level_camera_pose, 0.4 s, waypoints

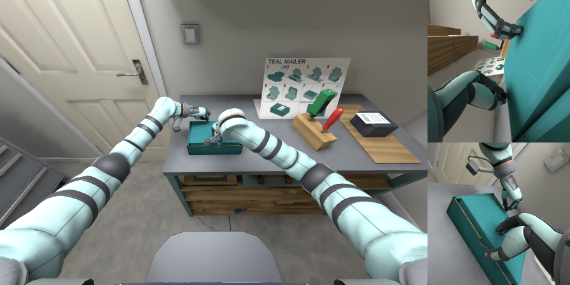R 15 451 379, 0 100 1, -28 -1 96, 44, tips 13 13 105, 18 69 105, 3 70 105. L -37 468 530, 32 84 44, -93 38 -5, 0, tips 11 -36 103, 19 -42 105, 3 -42 105. Base. Head 0 46. Camera 547, 0 78 63, 100 0 0
R504613345500600501472499596044t500500500i500500500m500500500 L491617383532584544407538495000t500500500i500500500m500500500 B500500500 E500500

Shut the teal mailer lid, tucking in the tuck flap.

R504615344503599490472511595043m500498501 L491617382t501498500i500501500m500501500 B500501500 E504500
